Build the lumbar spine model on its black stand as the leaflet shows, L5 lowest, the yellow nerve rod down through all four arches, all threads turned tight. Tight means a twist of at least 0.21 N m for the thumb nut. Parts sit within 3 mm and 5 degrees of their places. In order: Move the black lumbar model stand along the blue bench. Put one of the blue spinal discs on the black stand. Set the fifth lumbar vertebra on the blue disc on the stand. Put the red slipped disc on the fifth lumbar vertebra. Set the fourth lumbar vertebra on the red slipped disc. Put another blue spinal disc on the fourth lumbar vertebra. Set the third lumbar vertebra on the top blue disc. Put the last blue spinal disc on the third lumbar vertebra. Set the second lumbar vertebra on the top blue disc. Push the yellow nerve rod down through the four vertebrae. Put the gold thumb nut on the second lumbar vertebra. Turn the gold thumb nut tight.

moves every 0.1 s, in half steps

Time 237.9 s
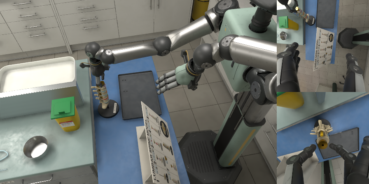C552 R437744462500600500501500600036t500472645i523603629m500526646r477602629e521701481 L529681398472593523596526514126t500576645i523426647m500426647r477426647e613598335

R502498502498394500500
R502500502498394500500
R502498502498392500500
R504498503498394500500
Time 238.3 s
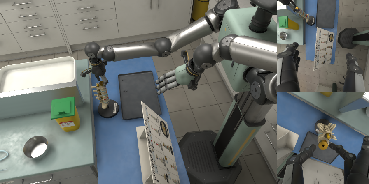C552 R437744462500600500428500570036t500472645i523603629m500526646r477602629e523705482 L529681398472593523596526514126t500576645i523426647m500426647r477426647e613598335

R504498501498394500500
R504498501498396500500
R504498501498394500500
R504498503498392500500
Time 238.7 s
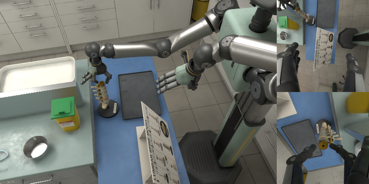C552 R437744462500600500400500497036t500472645i523603629m500526646r477602629e523706483 L529681398472593523596526514126t500576645i523426647m500426647r477426647e613598335

R502498502498392500500
R502498500498392498500
R504498501498392498500
R504498503498394500500
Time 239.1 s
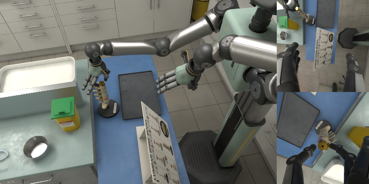C552 R437744462500600500434500425036t500472645i523603629m500526646r477602629e522703483 L529681398472593523596526514126t500576645i523426647m500426647r477426647e613598335

R506498503498394500500
R504496503500394500500
R504498503500394500500e479454515
R506498503498392498500
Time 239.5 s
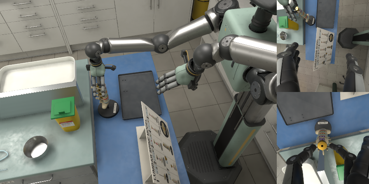C552 R437744462499600501509501400036t500472645i523603629m500526646r477602629e519698485 L529681398472593523596526514126t500576645i523426647m500426647r477426647e613598335

R505498505498392498500
R505498505498394498500
R505498505498394498500
R505496505500396500500
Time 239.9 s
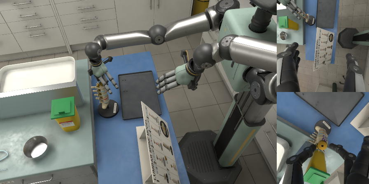C552 R437745462500600500578500438036t500472645i523603629m500526646r477602629e516687489 L529681398472593523596526514126t500576645i523426647m500426647r477426647e613598335

R506496503500418500500
R506498503498462500500
hold
R506498503500500500500
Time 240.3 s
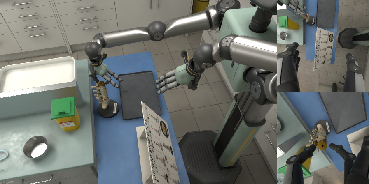C552 R437744462500600500596500472036t500472645i523603629m500526646r477602629e515683490 L529681398472593523596526514126t500576645i523426647m500426647r477426647e613598335

R506498501
R506500501
R506504501
hold
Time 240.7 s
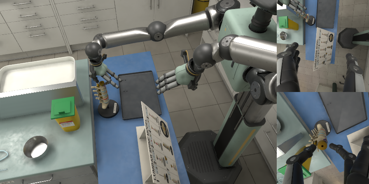C552 R437745462500600500596500471036t500472645i523603629m500526646r477602629e515684489 L529681398472593523596526514126t500576645i523426647m500426647r477426647e613598335

hold
Rt500501500m500499500
Rt500505500m500495500
hold
Rt500505500m500495500
